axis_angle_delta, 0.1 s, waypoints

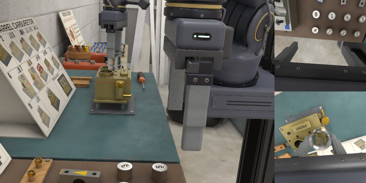R 370 32 967, 0 1 -100, 26 97 1, 50. L 260 587 988, 0 0 -100, 0 -100 0, 110. Base. Camera 331 936 1128, -4 -95 -30, -100 3 5

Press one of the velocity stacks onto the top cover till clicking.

right position: 1.8 -2.6 0.1; rotation: -0.57 -0.14 -0.81 0.7; gripper: 4.1
left position: 0.0 0.0 0.0; rotation: 0.87 -0.49 0.02 0.1
base: 0.0 0.0 0.0
